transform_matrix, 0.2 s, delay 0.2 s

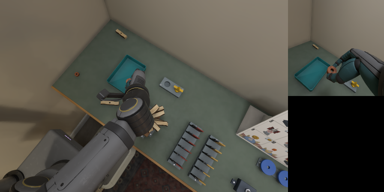R 519 -10 290, -5 42 -91, 99 12 0, 12, tips 13 21 105, 13 54 106, 5 37 58. Base. Camera 417 -138 729, 19 13 -97, 57 -82 0
matrix: -0.110 0.993 -0.047 0.519 0.900 0.119 0.418 -0.010 0.421 0.003 -0.907 0.290; gripper: 0.012; thumb: 0.013 0.021 0.105; index: 0.013 0.054 0.106; middle: 0.005 0.037 0.058
base: 0.000 0.000 0.000

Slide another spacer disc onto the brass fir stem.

matrix: -0.236 0.966 -0.109 0.472 0.877 0.260 0.405 -0.102 0.419 0.000 -0.908 0.344; gripper: 0.000; thumb: 0.013 0.026 0.104; index: 0.014 0.049 0.105
